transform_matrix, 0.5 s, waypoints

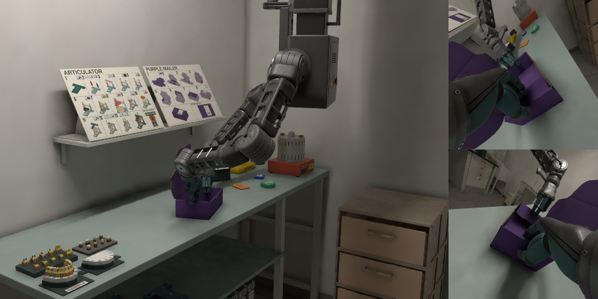R 439 -11 46, -2 22 -98, -7 97 22, 3, tips 18 42 121, 25 59 125, 9 60 125, -10 43 55. L 422 201 77, 14 -6 -99, -9 99 -8, 27, tips 15 -28 125, 23 -70 126, 6 -70 125, -10 -40 64. Base. Camera -300 1972 671, 31 -93 -20, -95 -32 0
right matrix: -0.998 -0.069 -0.016 0.439 -0.070 0.974 0.215 -0.011 0.001 0.216 -0.976 0.046; gripper: 0.003; thumb: 0.018 0.042 0.121; index: 0.025 0.059 0.125; middle: 0.009 0.060 0.125; ring: -0.010 0.043 0.055
left matrix: -0.986 -0.093 0.137 0.422 -0.103 0.993 -0.064 0.201 -0.130 -0.077 -0.988 0.077; gripper: 0.027; thumb: 0.015 -0.028 0.125; index: 0.023 -0.070 0.126; middle: 0.006 -0.070 0.125; ring: -0.010 -0.040 0.064
base: 0.000 0.000 0.000

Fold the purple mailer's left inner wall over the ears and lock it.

right matrix: -0.997 -0.067 -0.023 0.434 -0.070 0.976 0.204 -0.012 0.008 0.205 -0.979 0.032; gripper: 0.000; thumb: 0.020 0.068 0.108; index: 0.020 0.042 0.118; middle: 0.005 0.042 0.116; ring: -0.010 0.042 0.056
left matrix: -0.954 -0.093 0.284 0.420 -0.127 0.986 -0.106 0.203 -0.270 -0.138 -0.953 0.078; gripper: 0.025; thumb: 0.015 -0.029 0.124; middle: 0.006 -0.069 0.124
